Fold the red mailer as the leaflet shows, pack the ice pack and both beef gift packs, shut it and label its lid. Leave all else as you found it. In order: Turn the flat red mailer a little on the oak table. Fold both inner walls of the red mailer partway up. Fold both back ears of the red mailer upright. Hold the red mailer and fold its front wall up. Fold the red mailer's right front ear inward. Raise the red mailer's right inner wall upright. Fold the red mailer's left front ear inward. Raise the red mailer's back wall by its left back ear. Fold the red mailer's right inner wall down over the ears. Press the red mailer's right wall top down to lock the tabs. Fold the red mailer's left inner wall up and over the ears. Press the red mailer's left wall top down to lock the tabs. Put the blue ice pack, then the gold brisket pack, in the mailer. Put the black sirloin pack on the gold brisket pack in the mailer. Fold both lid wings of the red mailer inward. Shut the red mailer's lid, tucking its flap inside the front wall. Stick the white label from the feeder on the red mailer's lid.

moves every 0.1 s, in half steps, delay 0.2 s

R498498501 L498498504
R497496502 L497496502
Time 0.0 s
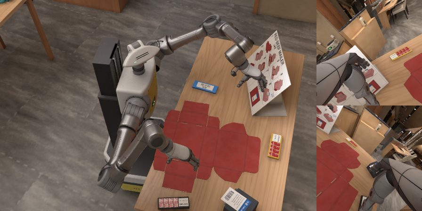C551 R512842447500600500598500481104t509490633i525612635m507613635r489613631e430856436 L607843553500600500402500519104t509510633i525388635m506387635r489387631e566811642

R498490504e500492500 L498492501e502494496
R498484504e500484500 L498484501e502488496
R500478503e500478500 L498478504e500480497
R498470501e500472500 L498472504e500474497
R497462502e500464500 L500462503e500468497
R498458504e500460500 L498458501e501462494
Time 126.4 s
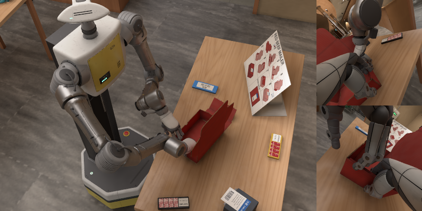C551 R521890486501600500568500574003t517538634i526557635m507558635r489559631e442793428 L502875502507600494434509575051t513482634i525416636m506415634r489415632e479862604

Rt497533485 L500532503
Rt497533485 L498534504m501500504
Rt497533485 L499532506m501499506
Rt497533485
Rt497533485 Lm500499507
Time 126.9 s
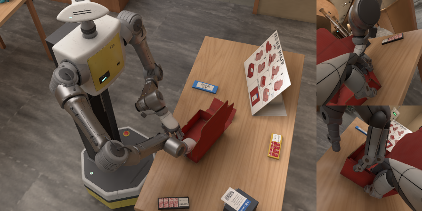C551 R521890486501600500568499574003t517538634i526557635m507558635r489559631e442793428 L502876501509599492434512574051t513483634i525416636m506416631r489415632e478862605

Rt497533485i496486494 Lm500498508
Rt497533485
Rt497533485
Rt497533485 L497526507m500496507
Rt497533485 L499514506
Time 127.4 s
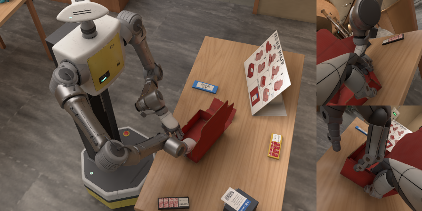C551 R521890486501600500568499574003t517538634i526557635m507558635r489559631e442793428 L502875501510599491434513574050t513483634i525416636m506417633r489415632e478862605

Rt497533485 L502506506
Rt497533485 L503500508m501496504
Rt497533485 L503504508m500495503
Rt497533485 L503514505m500495502
Rt497533485 L502522503m499495501
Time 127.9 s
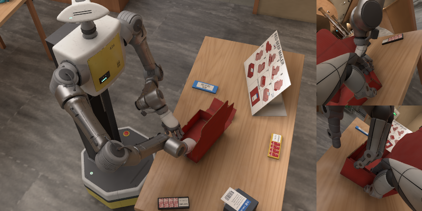C551 R521890486501600500568499574003t517538634i526557635m507559635r489559631e442793428 L502874502508599493434510575051t513483634i525416636m507416639r489415632e479862604

Rt497533485 L501530504m499495501
Rt497533485 L501536504m499496501
Rt499531487 L501542504m499496501
Rt498516495i498493498m499496499r500498499 L501542504
Rt500499500i500501500m500499500r500501500
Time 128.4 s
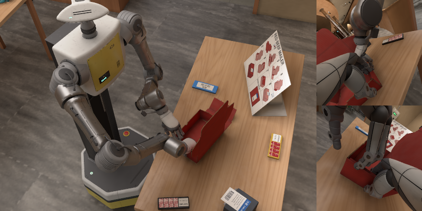C551 R521890486501600500568499574003t517538634i526557635m507559635r489559631e442793428 L502875502509599491434513574051t513483634i525416636m507415635r489415632e478862605

Rm500501500 L500536507m499496505
Lm499496506
Rt500500499i500501500m500501500r500501500
Rt500499500i500501500m500501500r500502500 Lm499496507
Rt500497500i500503500m500503500r500504500
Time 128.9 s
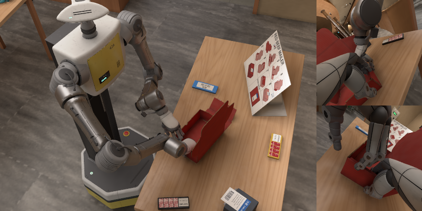C551 R521891486501600500568500573007t516536634i527559635m507560636r489561631e442794428 L502876502510599490435514574051t513483634i525416636m507415632r489415632e478862606

Rt500499500i500501499m500502499r500501500 Lm499495508
Rt499497500i500505499m500505499r500504500 Lm499496508
Rt499494500i499509500m500508500r500507500 Lm499496507
Ri499509501m500508501r500508500
Rt500497501
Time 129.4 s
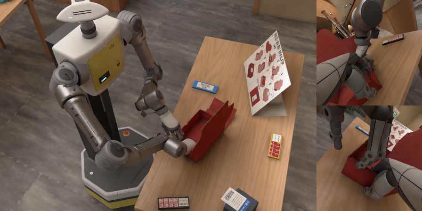C551 R520891486501600500568500573015t516533634i527564634m507565635r489566631e442794428 L502875502510599490435514574051t513483634i525416636m506416634r489415632e478862606

Ri499502500m499502500
Rt500501500 Lm500496506
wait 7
R503502500 Lm500495506
R506502501
hold
